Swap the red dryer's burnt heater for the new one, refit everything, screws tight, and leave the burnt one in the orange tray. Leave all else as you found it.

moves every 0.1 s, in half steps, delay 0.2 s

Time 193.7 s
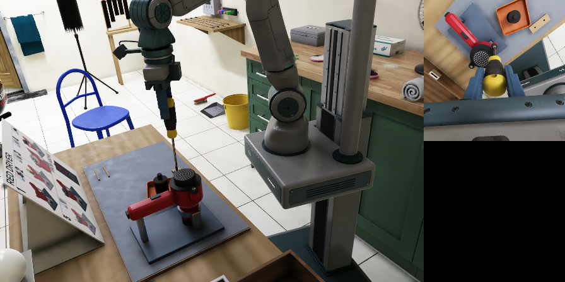C528 R467582439499600500515500599031e527516503

R502506500500614500500
R502506500500618500500
R500506500500618500500
R500506498500618500500
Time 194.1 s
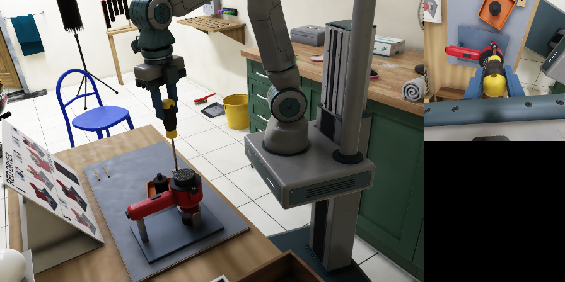C528 R467582439499600500577500564031e528516502

R500506498500618500500
R500506498498618500500
R500506500498618500500
R500506498498614500500
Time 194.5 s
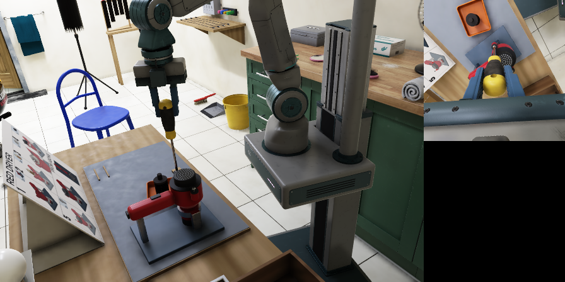C528 R467582439500600501599501486031e529516501

R500506498498590500500
R500506498500560500500
R500500500500500500500
hold
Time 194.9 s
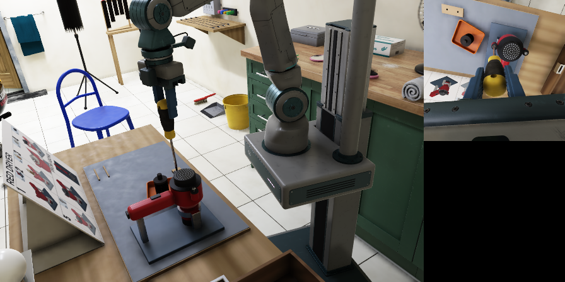C528 R467582439500600500568500427031e530516500

hold
R500500500
hold
hold
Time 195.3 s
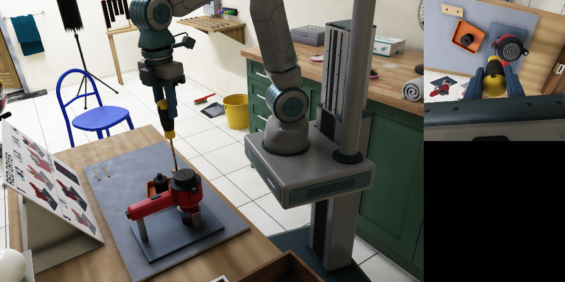C528 R467582439500600500571500430031e530516500

R500482500
R500456500
R500450498500470500500
R505466493500424498500
